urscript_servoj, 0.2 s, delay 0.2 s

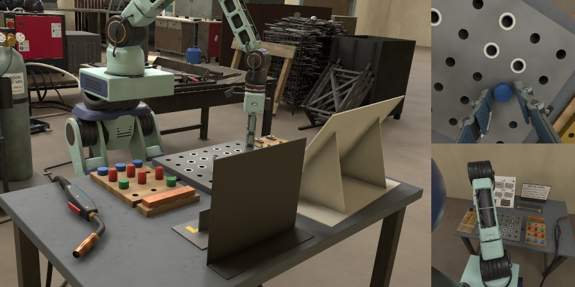R joints -23 44 0 105 -1 32 -21, 480 187 48, 0 -1 -100, -70 71 0, 40. Torso joints 376. Base. Camera 1393 -827 488, -69 65 -31, 67 74 7
servoj([-0.3982, 0.7611, -0.0010, 1.8245, -0.0090, 0.5561, -0.3737])
rq_move(182)
set_torso([0.376])
set_base([0.000, 0.000, 0.0000])

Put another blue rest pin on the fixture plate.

servoj([-0.3440, 0.6043, 0.0049, 1.9007, -0.0138, 0.6354, -0.4197])
rq_move(176)
